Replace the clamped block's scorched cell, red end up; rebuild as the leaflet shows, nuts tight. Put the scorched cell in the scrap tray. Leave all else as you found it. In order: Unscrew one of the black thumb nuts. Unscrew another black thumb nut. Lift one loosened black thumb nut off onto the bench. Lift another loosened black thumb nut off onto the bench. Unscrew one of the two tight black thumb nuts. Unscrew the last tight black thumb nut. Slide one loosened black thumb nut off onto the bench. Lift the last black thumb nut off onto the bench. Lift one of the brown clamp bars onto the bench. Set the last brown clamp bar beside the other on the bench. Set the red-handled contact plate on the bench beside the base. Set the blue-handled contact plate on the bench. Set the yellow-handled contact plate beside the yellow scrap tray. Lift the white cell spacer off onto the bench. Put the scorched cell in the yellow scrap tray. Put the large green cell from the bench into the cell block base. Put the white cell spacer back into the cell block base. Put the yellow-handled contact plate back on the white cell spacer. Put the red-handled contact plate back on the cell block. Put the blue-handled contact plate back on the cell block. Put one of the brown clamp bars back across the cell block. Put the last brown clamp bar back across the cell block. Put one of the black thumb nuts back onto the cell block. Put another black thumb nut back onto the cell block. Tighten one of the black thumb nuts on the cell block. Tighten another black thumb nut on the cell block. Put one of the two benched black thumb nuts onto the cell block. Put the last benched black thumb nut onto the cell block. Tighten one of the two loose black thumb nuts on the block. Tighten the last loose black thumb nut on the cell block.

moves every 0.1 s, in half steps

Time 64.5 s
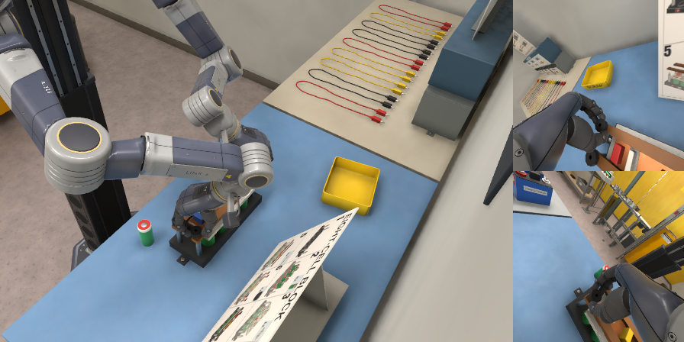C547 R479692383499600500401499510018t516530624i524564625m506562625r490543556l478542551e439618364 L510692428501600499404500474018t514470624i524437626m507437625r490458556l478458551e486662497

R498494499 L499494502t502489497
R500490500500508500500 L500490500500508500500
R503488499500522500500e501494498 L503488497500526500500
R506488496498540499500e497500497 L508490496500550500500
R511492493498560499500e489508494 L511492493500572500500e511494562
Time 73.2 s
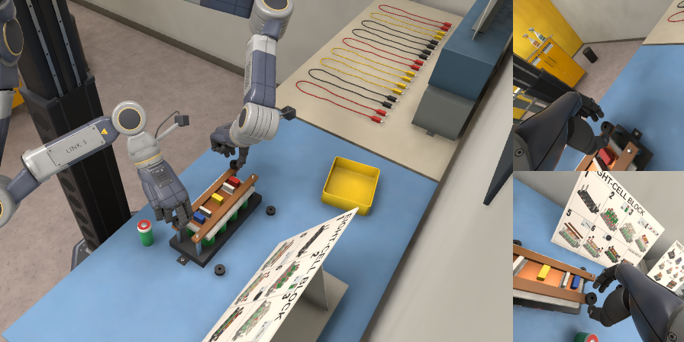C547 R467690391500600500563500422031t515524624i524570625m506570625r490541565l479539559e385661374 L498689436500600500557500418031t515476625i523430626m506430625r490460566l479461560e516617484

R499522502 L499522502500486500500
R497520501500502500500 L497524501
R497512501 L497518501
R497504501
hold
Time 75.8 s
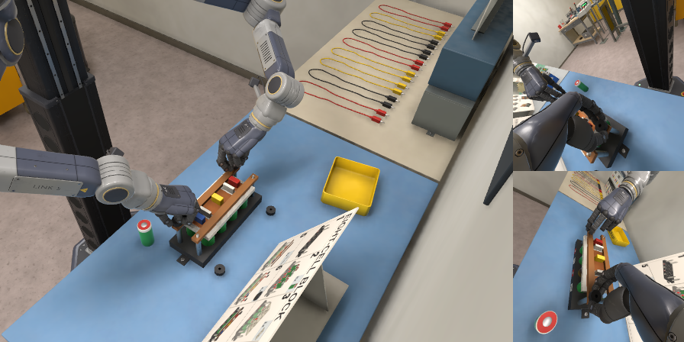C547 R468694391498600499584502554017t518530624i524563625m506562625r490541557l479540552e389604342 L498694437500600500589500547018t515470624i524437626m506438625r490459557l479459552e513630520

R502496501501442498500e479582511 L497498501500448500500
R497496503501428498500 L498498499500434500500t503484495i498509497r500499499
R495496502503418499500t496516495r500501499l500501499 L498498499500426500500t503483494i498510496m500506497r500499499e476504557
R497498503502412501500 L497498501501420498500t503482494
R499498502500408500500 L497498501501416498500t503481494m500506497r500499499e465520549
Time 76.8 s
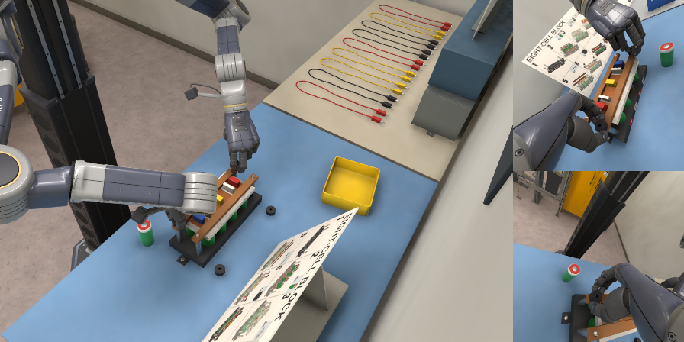C547 R467694391500600500444500583017t515530624i524562625m506563626r490543556l478542551e417618350 L498694436499600500463500593017t515470624i523437625m506438625r490457556l478458551e488651539

R499498502499392502500e595466544 L497500503501398498500
R497498501500390500500 L497500503503396499500
R497498501498404499500e559478537 L497500503503410499500
R497498501497446501500 L497500503503448499500
R497498501497480501500 L497500503503480499500
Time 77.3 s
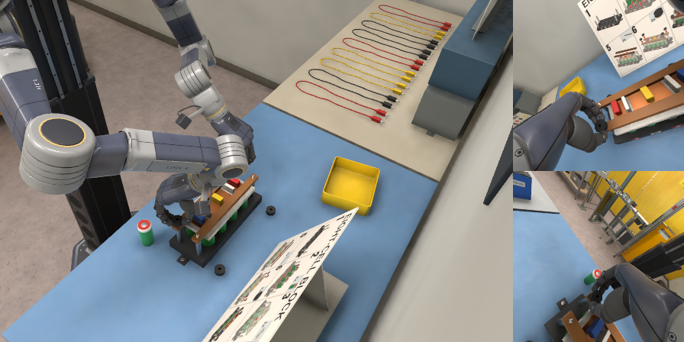C547 R468694391500600500401500513017t515530624i524562625m506563626r490543556l478542551e435611359 L498694436500600499407500538017t514470624i523437625m506438625r490457556l478458551e466669521

Rt499511497i499495499m500492497
Rt499510497i499496499m500493497 Lt503484495i499510497m500505498
R497498501500500500500
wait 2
L499500502
Rt499510497m500494498 Lt502486496i498509498
Rt500504499i500499499m500498499 Lt501494498i499503499m500502499
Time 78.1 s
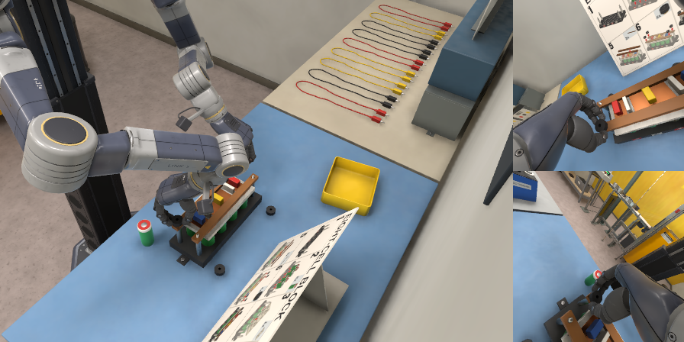C547 R468694391499600500401500510018t515529624i523562625m506563625r490543556l478542551e435611360 L498694437500600500407500536017t515470624i524437626m506438625r490457556l478458551e465670520

R497498501500502500500t500499500i500501500m500501500 L499500502500502500500t500501500i500499500m500499500
R497498501500506500500t500498500i500502500m500502500 L499500504500506500500t500502500i500498500m500498500
R497498501500512500500t500497500i500503500m500503500 L497498503500512500500t500502500i500497500m500497500
R499498502500544500500t500497500i500504500m500504500e480506486 L499498502500544500500t500503500i500496500m500496500
R499498502499582497500t500496500i500505500m500505500r500500503l501498502 L499498502500582500500t500504500i500495500m500495500r500500503l500500502
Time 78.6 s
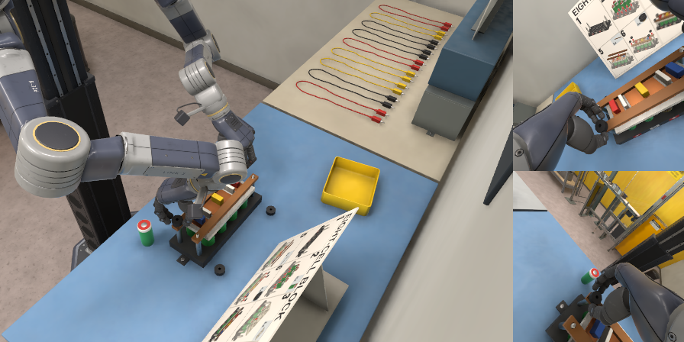C547 R468694391500600500406500535026t515525624i524566625m506567626r490543556l478542551e433612358 L498694437500600500418500558025t515474624i524433626m506434625r490457556l478458551e470667525

R500498500499600497500t500498500r500499504l500499503e436518461 L499498504500602500500r500501503l500501503
R497500501500602500500i500503500r500497505l501498506 L499496502499604502500r500502507l501502506
R497500501500598500500r500498505l500499504e422516464 L501494498499598502500m501499501r500501504e598402541
R497498501501592498500r500500504 L500496496499594502500l500500503
R497498501501588498500r500501503l500500502e416508473 L499496497499590502500r500500502l500500502
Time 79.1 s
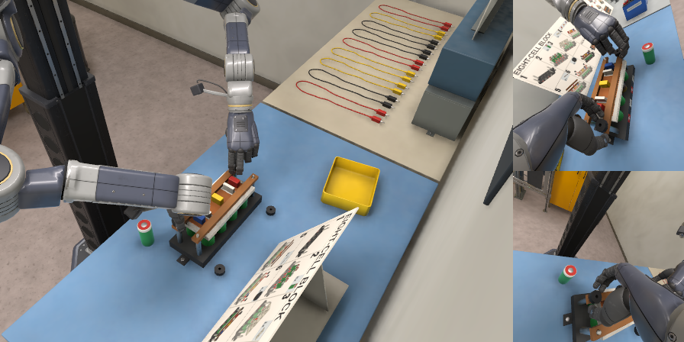C547 R468694391500600499472501596031t514524624i524570625m506570626r490541563l478540557e412617348 L498694437500600502498498600031t515476624i524430626m506430626r490459562l478460557e496642540

R497498501501588498500r500500502 L498496499497586501500e562430476
R496498500500586500500r500500502l500500502 L496498499497586501500r500500502
R496498500500586500500e421496488 L496498500497588501500r500500502l500500501
R497498503501586498500r500500501 L497498501497588501500
R499498504500584500500l501499501e448470491 L497498501499586502500
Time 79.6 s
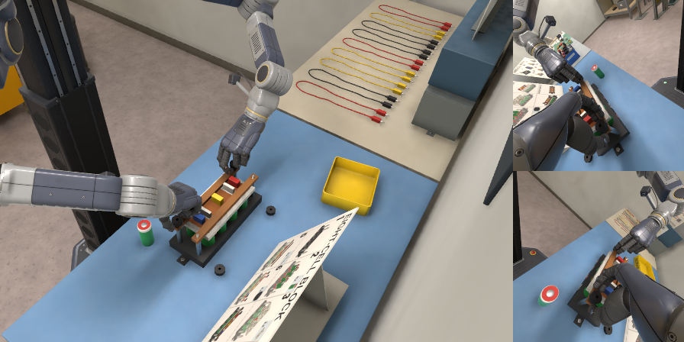C547 R467693391499600500552501586031t514524624i524570625m506570626r490541566l478540559e390616344 L498694437500600500572500569031t515476624i524430626m507431626r490459565l478460559e509631530

R500496504500580500500e483438489 L497500501500580500500r500501501l501501501
R502496501499566497500 L500500500500566500500
R502496501501552498500e510452495 L499500502500554500500
R501496503502546501500e491504501 L499498502500546500500
R499498502500548500500e456566509 L497498501500546500500
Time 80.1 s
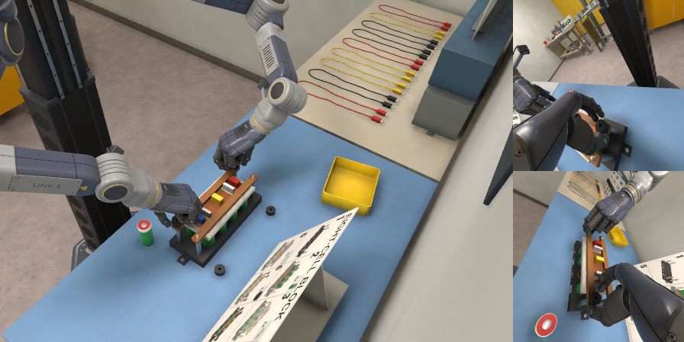C547 R468693391499600500589501545031t514524624i524570625m506570626r490541566l479539560e388605342 L498693437500600500598500520031t515476624i524430626m507431626r490460566l479461560e515628513

R498500499500558500500e426620526 L497500501500556500500
R498500495498566499500 L497500501500566500500
R498500493498574499500 L497498501501572498500
R496502499498588499500 L499500502501586498500e502476415
R496502505497600501500 L501502503500600500500
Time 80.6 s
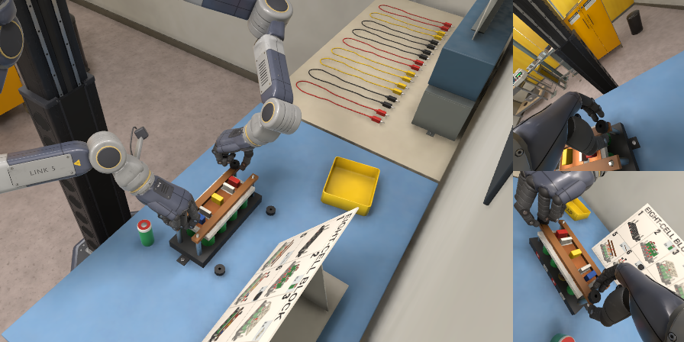C547 R467693390500600501599500485031t515524624i524570625m506570626r490541566l479539560e372639355 L498694437500600500591500459031t515476624i524430626m507431626r490460566l479461560e516624495

R498502506497606501500 L501500503500606500500e493470416
R500502504497598501500 L499500502500596500500
R499502504497560501500 L499498502500558500500
hold
hold
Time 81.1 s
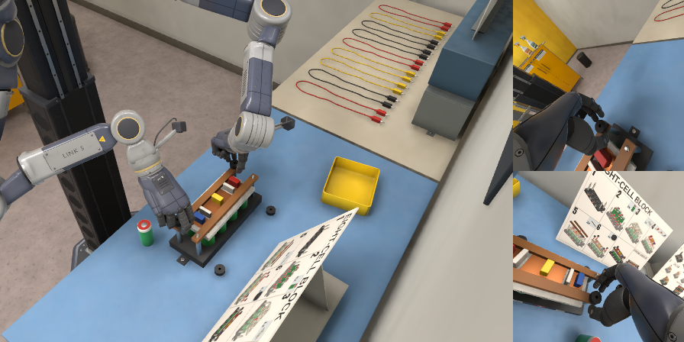C547 R468693391500600500568500427031t515524624i524570625m506570626r490541566l479539560e381660374 L498694437500600500547500412031t515476624i524430626m507431626r490460566l479461560e515619482

R497502503
R497500503499500502500
R497500501 L497500501
hold
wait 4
Rt500505500i500496500m500494499 Lt500495500i499506500m500506500
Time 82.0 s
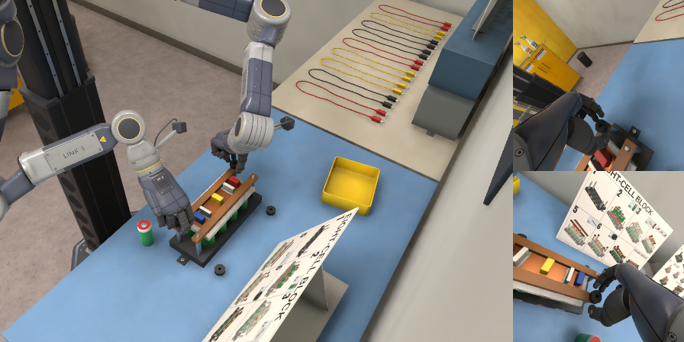C547 R467694391499600500568500427031t515524624i524570625m506570626r490541566l479539560e381660374 L498694437500600500547500412031t515476624i524430626m507431626r490460566l479461560e515619482

R501498503499500497500 L499498504501500498500
R501498503499498497500m500495500 Li500506499m500506499
Rt500499500i500496500m500496500 Lt500499500i500506499m500506499
R497500501m500496500 L499500502500498500500t500501500i500505500m500506500
Ri500496500m500495500 Lt500499500i500499500m500501500
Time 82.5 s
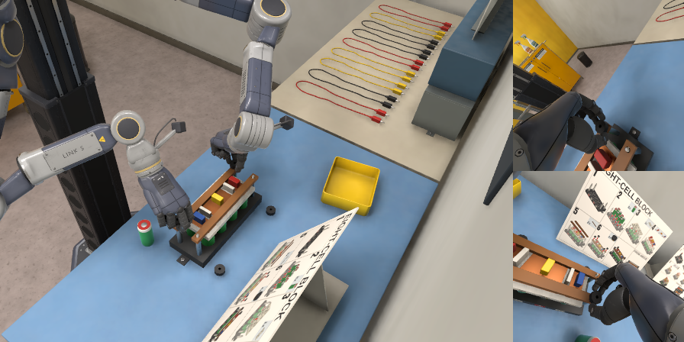C547 R468694391501600499569499427022t514526624i524563625m507563625r490541566l479539560e381660374 L498694437500600500548500412021t514474625i524438626m507438626r490460566l479461560e515619482

R497500503500498500500i500496500m500501500 L500500500500498500500t501493498i500500499m499501498r500500499l500499499
R497500503500490500500i500496500m500501500 L500500500500490500500t502487497i499503498m499504497r500500497l500500498
R497498503500452500500t501502500i499500500m500497499e473454447 L497498501498452499500t502487497i499505499m500506498l501500497e505508526
R497496501499412502500t501508499i499498499m500494499r500500499l500501499 L497498503498412499500i499506499m500506498r500500497l501500497
R499496497499394502500t501513497i499495498m499492497r500500497l500500497 L499498504500396500500r500500497e508524576
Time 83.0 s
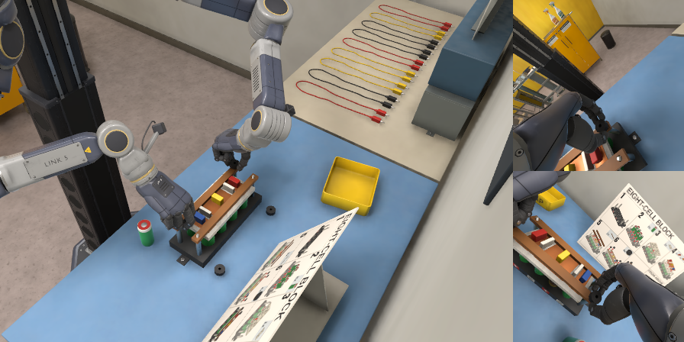C547 R468694390499600499594500465019t515528624i523563626m507561625r490541565l479539559e376650363 L498694437501600500582500442018t515471624i524437625m506438625r490460563l479461557e516622488

R501494498502396501500t501514496i499492497m499493497l501500497 L499498504500396500500t502487496i499507498m499507497r500500497l500500497
R503492499503412499500t500514496i499491497m499493497r500500497l501500497 L499498502498412499500i499506498r500500497e500522579
R504492501503430499500t500513497i499490497r500500497l501501497 L499498502497430501500r500500497l500500498
R504492501501438498500m500494498e561368452 L499498504498438499500r500499497l500499498
R503492503501442498500t499513496r500500497l500500498e574374468 L497498503500444500500
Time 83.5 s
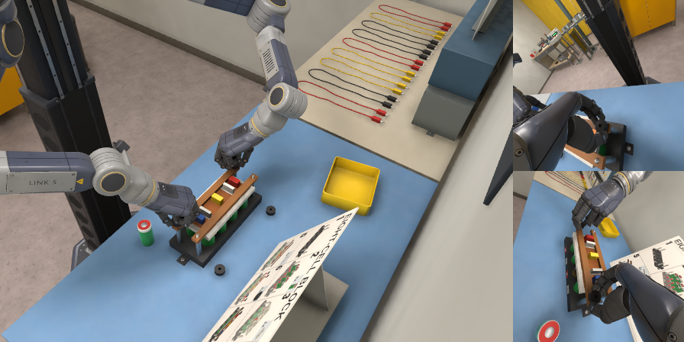C547 R468693390499600499592501538017t516529624i524562625m506560625r490540561l479540555e381615344 L498694437501600500599499513018t514471624i524437625m506438625r491460558l479460553e515628509

R501494503501450498500r500500497l500500498 L497498503500450500500
R501494503501454498500e525476496 L497498501498454499500r499499499l500499499e490508545
R500494504501454498500m500495498r500501497l500501498e490542505 L497498501498454499500
R499496504501444498500e481582512 L497498503500444500500
R495498502501426498500 L497498501500428500500r500499499l500499499
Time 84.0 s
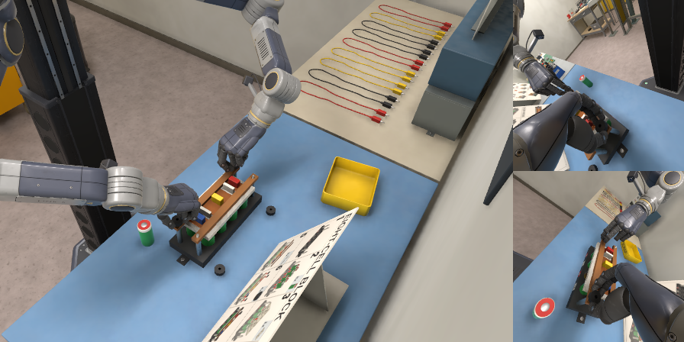C547 R468694391500600499563501578017t515529624i524562625m506560625r490541557l479541552e386613343 L498694437500600501580499560018t514471624i524438625m506439625r490459557l478459552e512630522

R495498502500414500500i498492498r499501499l500501499 L497498501498416499500
R497498503500410500500t500512497m500495498e570518507 L499498502498412499500e472502564
R497498501500414500500t500510498i499493498r499501499 L499496502500414500500
R497498501499418502500t500509498m500496499r500501499 L499496502500418500500
R496498499499418502500e588492516 L499496502500418500500e460538528
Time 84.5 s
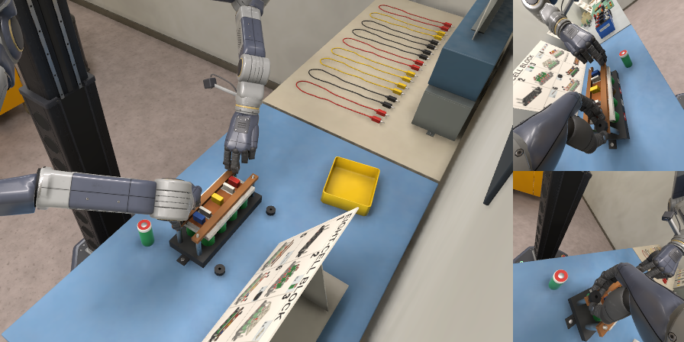C547 R468693391500600500487500599017t514529624i524562626m506560625r490542556l478542551e402620346 L498694437500600500513500599018t515470624i524437625m506438625r490458556l478458551e504632538

R496498499500416500500i499494498 L499498502500416500500t501488497i499507498r500499499
R498498499498412499500t500510497i499493498r500501500e590482527 L499498502501412498500
R498498499497404501500t500509498 L499498504501404498500
R499500497497398501500m500495498e592472541 L496500505501396498500
R497500497498394499500t501511497i498492497e581466541 L497500503501390498500
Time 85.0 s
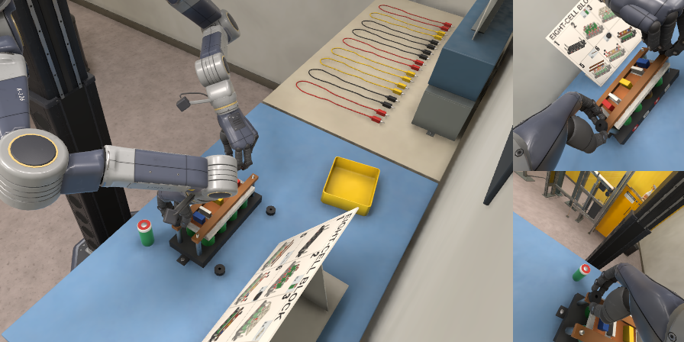C547 R468693391500600500414500551017t514529624i524562626m506561626r490543556l478542551e426615354 L498693437500600499430501572018t514470624i524437625m506438625r490457556l478458551e483657536

R499500497498394499500t501512496m500494497 L500500500501392498500
R499500497498428499500t501513496i498491497 L497500501503428499500
R499500497498472499500 L497502503504470500500t502486496m501505498
L497502503
hold
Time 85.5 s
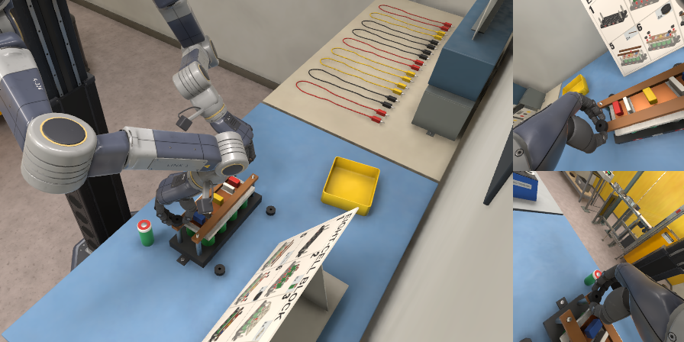C547 R468694391500600500400500510017t514530624i523562625m506561625r490543556l478542551e435612359 L498693437500600500406500535018t514470624i524438625m507438625r490457555l478458551e469669521

L497500503500502500500
hold
Rt501507498i499494498m500496498 Lt501493499i499504499m500504499
Rt500501500i500499500m500499500 Lt500499500i500501500m500501500
R499498497500504500500t500499500i500501500m500501500 L497500501500502500500t500501500i500499500m500499500
R499498497500510500500t500498500i500503500m500503500e497494497 L497500503500508500500t500502500i500498500m500498500
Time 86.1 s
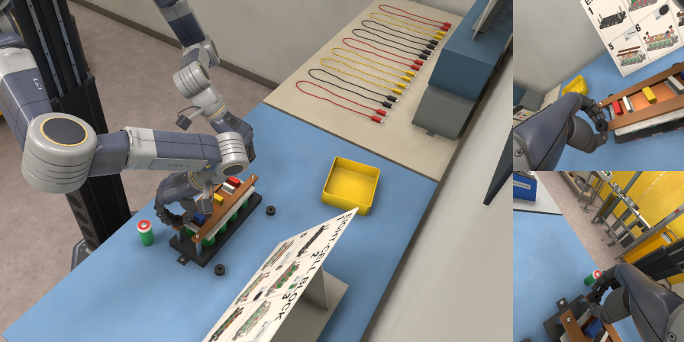C547 R468693391499600500401499511020t514528624i524564626m506562626r490543556l478542551e435612359 L498693437501600500407501537021t514472624i525436625m507437625r490457555l478458551e470668521

R498500499499528497500t500497500i500503500m500504500e490502492 L497500503500526500500t500504500i500497500m500496500
R498500499499566497500t500495500i500506500m500507500r500499501l500499501 L499500502502564501500t500505500i500495500m500494500r500501502l500501501
R497500501501596498500t501497500i500504500m500507500r500500503l501497503e443520464 L499498502502594501500t500503500i499495500m500494500
R497500501500604500500m500504500r500498506l500498505 L500496500499604502500t501501500i499497500m500497500r500501505l501502505
R497498501500600500500r500499503e422516462 L501494498499602502500t501500500r500501504l501501503
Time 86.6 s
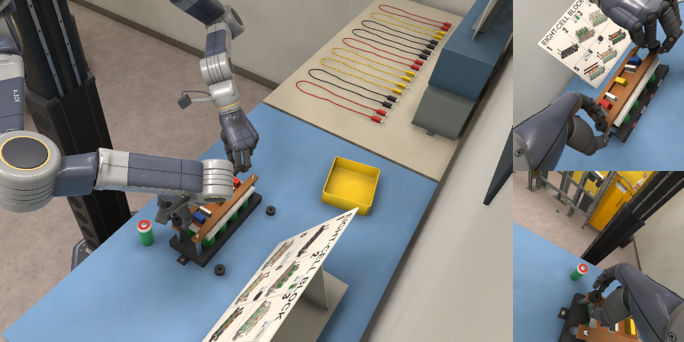C547 R468694391500600499434501575031t514524624i524569626m506570626r490542560l478539555e424615352 L498694437500600501455499589031t515476624i524430625m507430626r490459559l478460554e486654537

R497498501503592499500r500497504l500500502 L501494498497594501500r500501507l501502504
R498498499501588498500r500498504l501500502e419510472 L499496497497588501500l501502503e584396504
R497500501501584498500 L499496497499584502500r500500504
R497498501501582498500e420504481 L499496497499582502500l500500502e552444468
R497498501501582498500r500501501l500500502 L498498499497584501500
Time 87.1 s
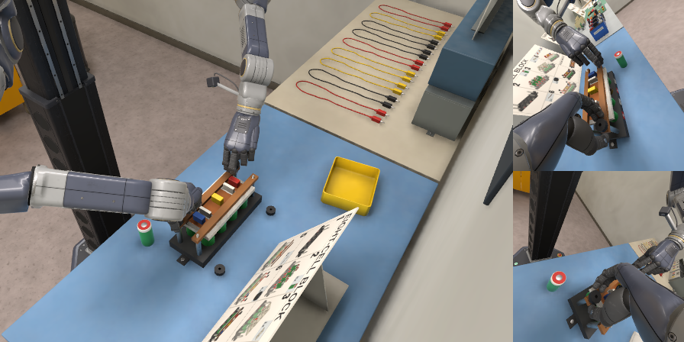C547 R468693391500600499510501599031t514524624i524569626m506570626r490539565l479539557e401617345 L498693437500600501535498594031t515476624i524430625m507430625r490459565l479462558e507629537

R496498500500584500500r500501501e425490489 L496498500497586501500
R497498503500586500500r500501501l500500502 L496498500497586501500l500499501
R499498504500586500500e457458490 L498500499499586502500
R500496504501576498500e493430489 L498500499500578500500
R502496501501560498500 L500498500500560500500
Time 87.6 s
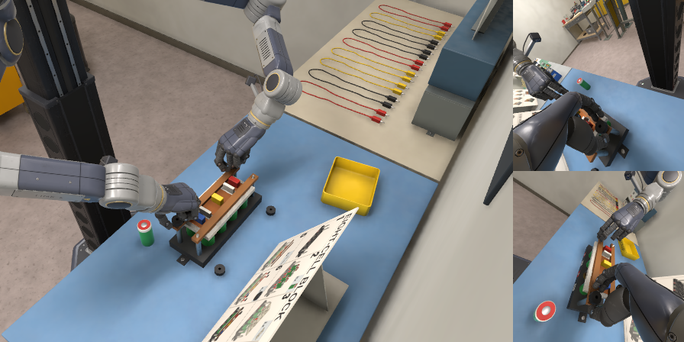C547 R468693391500600499576501565031t514524624i524569626m506570626r490540566l479539560e388607342 L498693437500600500590500543031t515476624i524430625m507430625r490459566l479461559e514628521

R502496501501548498500e511460498 L499498502500548500500
R501496503500544500500e482520502 L499498502500544500500
R499498504502546501500e443584511 L499500502500546500500
R496500499500556500500e425630530 L497500501501556498500
R498500495498566499500 L497498501501564498500
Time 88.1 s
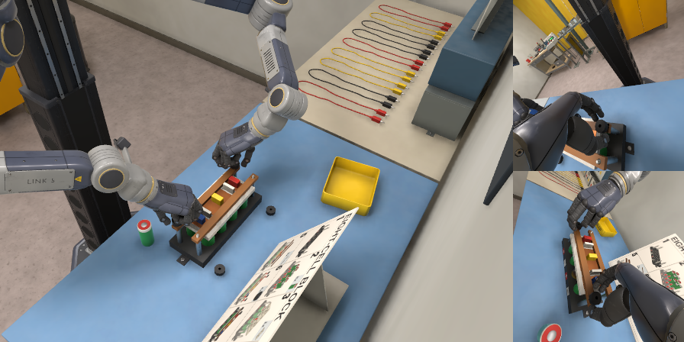C547 R468693391499600500597500522031t514524624i524569626m506570626r490540566l479539560e379618345 L498693437500600500600500495031t515476624i524430625m507430625r490459566l479461559e516625507

R498500495498574499500 L497500501500574500500e505480425
R496502500498588499500 L501500503500588500500
R496504505498602499500 L501500503500600500500e495474411
R500502504498608499500 L499500502501606498500
R500502504497596501500e563594590 L499500502501594498500
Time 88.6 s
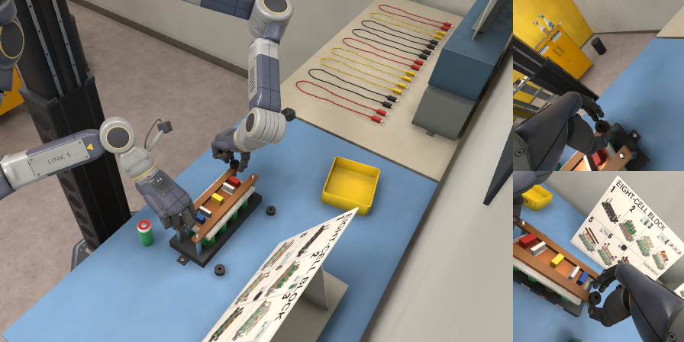C547 R468693390502600501578499438031t514524624i524569626m506570626r490540566l479539560e376654367 L498694437500600500559499419031t515476624i524430625m507430625r490459566l479461559e516619486

R496502505499554504500 L499500502502552501500
R496502505499516504500 L499500502502516501500
R497502501497502501500
hold
hold
R499500504
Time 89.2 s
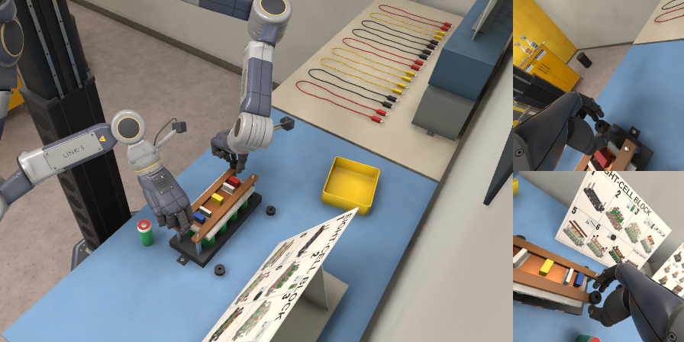C547 R468693390501600500568499426031t514524624i524569626m506570626r490540566l479539560e381660374 L498694437500600501547500412031t515476624i524430625m507430625r490459566l479461559e515618481

Ri500498500m500498500 Lt500499500i500502500m499502500
Rt501504501i500494500m500494500 L497498501498498499500t500495500i500505500m499506500
R499500504502498501500 Li500505500
Rt500505500i500494500m500494500 Lt500496500i500505500m500506500
R497500501t500506500i500494500m500494500 Lt500501500i500505500m500506500
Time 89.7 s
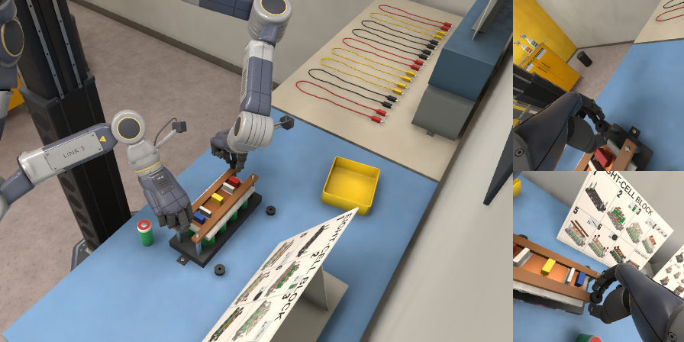C547 R468694391500600500568500427022t515528625i524564626m506565626r490540566l479539560e381660374 L498694437500600500547500412022t515473624i524435626m506436626r490459566l479461559e515618481

Rt500506500i500499500m500499500 Li500505500m500506500
R497500501499498502500t500505499i499497499m500498499 L499500502498498499500t500498499i500501499m500502499
R497500503t501510497i499494498m500495497r500500498l500500498 Lt501492499i499503499m500503498r500500499l500500499
R497500501500496500500t501514495i499490497m500491496r500500497l501500497 L500500500500496500500t501486497i499505498m500505497r500500497l500500497
R497498501500466500500 L500498500500466500500t501485496i499507498m500507497l501500497e503506514
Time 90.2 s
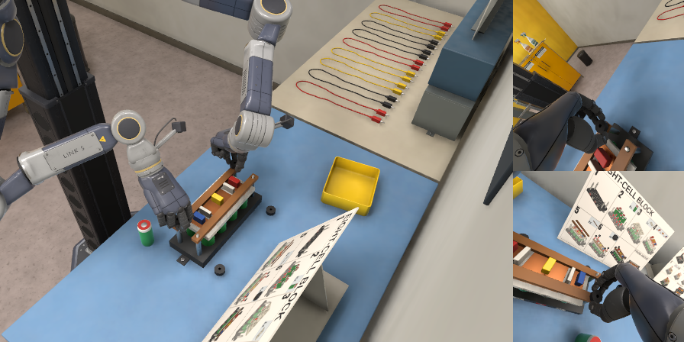C547 R467694391499600500570500428018t515530625i524563626m506563626r490540564l479539558e381660373 L498694437500600499549499413019t515472624i524438625m506438626r490459564l478461558e515618482

R497498501500422500500i498491497r500500497l501501497 L497498501500422500500m500508497r500500497
R498496499500398500500r500500497 L497498501499398502500i499508497m500509496r500500497l501499498e509524572
R501494498503392499500m499494497l500500498 L499498502497394501500i499508498l501499498
R503492497503406499500r500500497l500500498e508360411 L499498502498406499500r500500497l500500498e503520584
R505492498501424498500e534372432 L499498502500424500500t502486497l500500498
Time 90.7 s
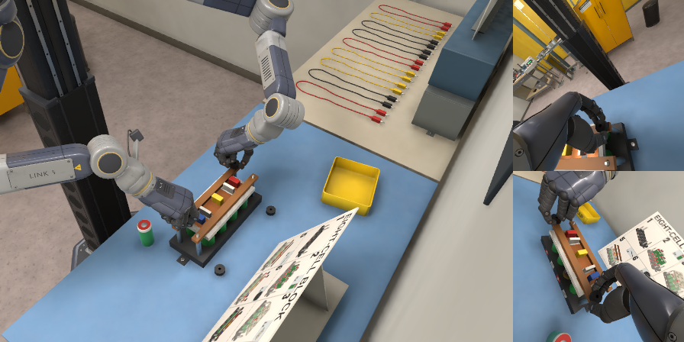C547 R468694391498600500600502506017t517530624i524562626m506562625r490540560l479540554e374631350 L498694436501600499598499480018t514471624i524438625m507438625r491459560l479460554e517624501

R504492500501434498500t498513496m500494498r500501497l500501498e551378449 L499498502499434502500r499500497l500500498
R504492500501440496500e565378462 L497498501499440502500
R504494501501446496500e555408478 L497498501500446500500r500499498l500499498
R504494501501448498500m501495498r499501498l500501499e527478495 L497498503498448499500
R501494503501448498500e497544507 L497498503498448499500
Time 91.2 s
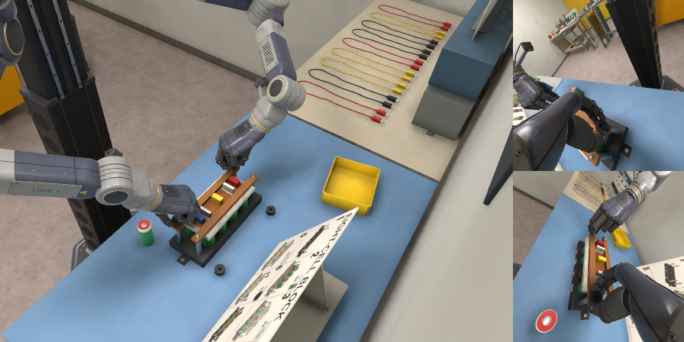C547 R468694391498600500582501558017t517529624i524562625m506561625r490541557l478541552e386608342 L498693436500600500593500536018t515472625i524439625m507438625r490459557l479459552e515627517

R499496502501438498500e494576515 L497498501500438500500t503485496m499508497r499499499l500499499
R497498503501422498500 L497498501500424500500t503486496i498506498
R497498503501412498500 L497498501500414500500t503489497i499504498m499506498r499499499e474504569
R499498502502410501500 L499498502500412500500r500499499
R499498502502414501500e586502509 L499498502497414501500t502487496i499505498e470510551
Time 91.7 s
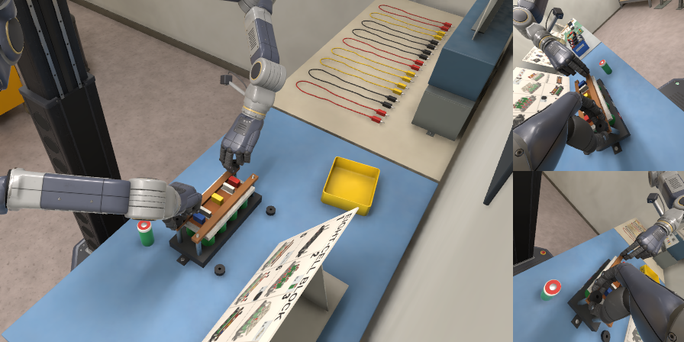C547 R467694391500600500522500597017t516530624i524562625m506562625r490542556l478541551e394621345 L498693436501600501546499589019t515472624i524438625m506438626r490458556l478458551e509628534

R499498502500418500500 L499498502497418501500t502486496i499507498m500507497r500499500e457540541
R499498502500418500500 L499496502500420500500t502485496m500508497e447562527
R499496502500416500500 L499498502500416500500
R499498502500414500500 L499498502500414500500
R499498502498408499500t498514496r500501500l500500499e588480533 L497500503500408500500
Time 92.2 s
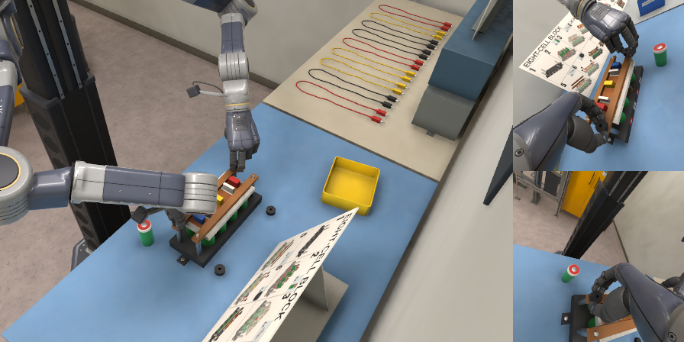C547 R467694391500600500446499584017t516530624i524562625m506562625r490542556l478541551e416619350 L498693436500600499470501595018t515471624i524438625m507439626r490457556l478458551e492646540

R499498502498400499500e590464538 L496500505501400498500
R499498502500396500500 L497500503501394498500
R497498501500396500500e568474540 L498500499500394500500
R497498501498428499500 L496502500502426501500
R499498502498470499500 L494502504
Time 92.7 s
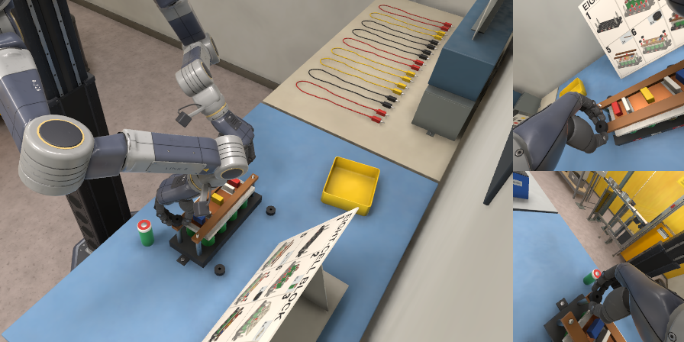C547 R468694391500600500401500513017t515530624i524562625m506562625r490543556l478541551e435612359 L498693436500600498407501537018t514472625i524440625m507439626r490457556l478458551e468669522

R499498502500494500500 L497502503504494500500
L497502503
Lt503485496i499504499m499506497
Lt503489497i499503499m499505497
hold
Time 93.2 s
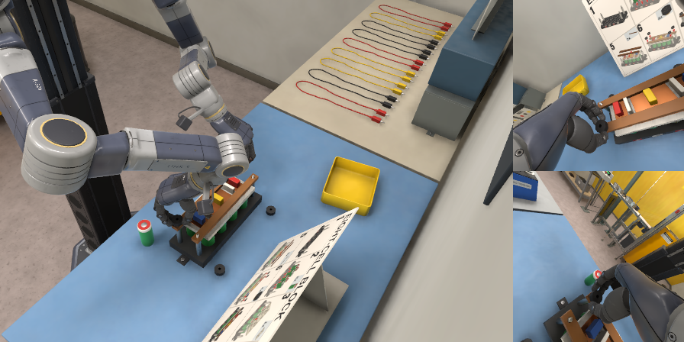C547 R468694391500600500401500510017t515530624i524562625m507563625r490543556l478541551e435612359 L498693437501600500406501535018t515472624i524438625m506438626r490457556l478458551e468669520

L497502503i499504499m500506498
L497502503i499505499
L497502503
Lt502488497i499507498m500507497
Lt502486496m500508497
hold
Rt499508498i499495499m500497499 Lt501491498i499504499m500505498
Rt500501500i500499500m500499500 L497502503499502502500t500499500i500501500m500501500
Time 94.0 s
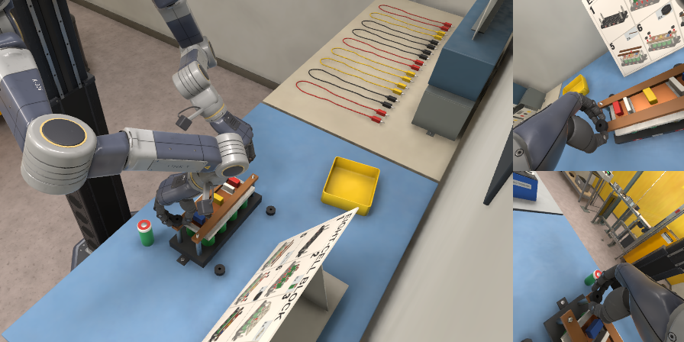C547 R468694391500600500401500510018t515530624i524563626m507563625r490543556l478541551e435612359 L498693437501600499406501535019t516471624i524438625m506438626r490457556l478458551e468669521

R497498501500502500500t500499500i500501500m500501500 L497502503499504502500t500501500i500499500m500499500
R497498501500508500500t500498500i500502500m500502500 L495502502500508500500t500503500i500497500m500497500
R499500502498526499500t500497500i500504500m500504500 L495502502500526500500t500504500i500496500m500496500
R499500502498564499500t500495500i500506500m500506500r500499501l500499501e469514480 L497500501500564500500t500505500i500494500m500493500r500501501l500501501
R497498501500594500500t500496500r500499504l501497503 L501498503500594500500t500502500i499495500m500493499r500500503
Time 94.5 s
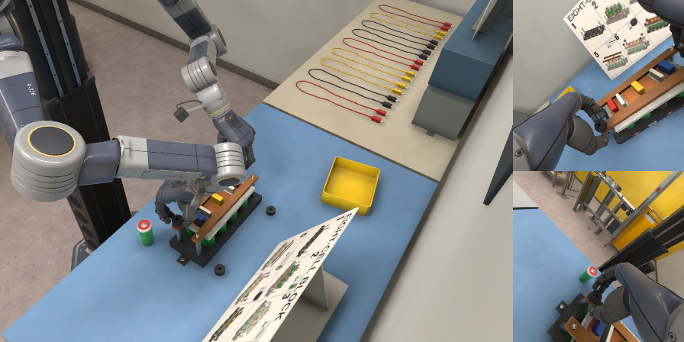C547 R468694391500600500410500543029t515525625i524568626m507568626r490542557l478541551e431614357 L498694437500600500424500565030t515476624i524432626m506431626r490458556l478459551e475664529

R498498499500604500500t500498500l500499504e429518461 L501496503500604500500i499497500m500497499r500501504l500501504
R497498501500600500500r500499507l501499503 L500496500500602500500r500503504l501501503
R498498499500592500500l501500505e418516467 L501494498500592500500r500502506l501501506
R496500499501584498500r500499505e421510472 L501494496498584499500r500500504
R496498500501580498500r500500502l500500503 L499496497497582501500r500500504l500501504e575406483
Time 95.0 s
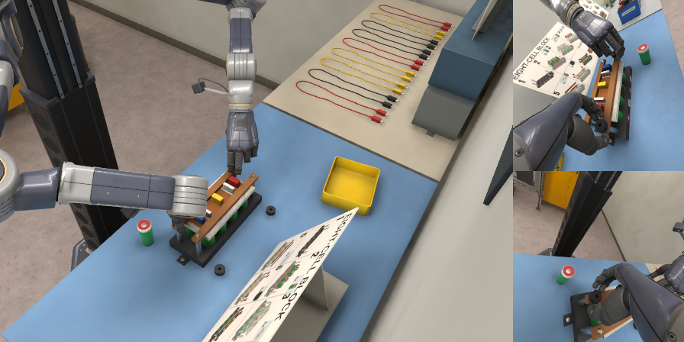C547 R468693391500600500477500597031t515524625i524570626m507570626r490540565l479539558e410618347 L498693437501600501503499600032t515476624i523430626m506430625r490459564l479460558e501636540

R497498503500578500500r500500501l500500502 L498498499499580502500r500500502l500500502
R497500501500580500500e424504487 L496498499498580499500
R497498501500584500500 L496498499498584499500r500500501
R497498503500586500500e431484491 L496498500499586502500
R499498504501584498500 L497498501499586502500
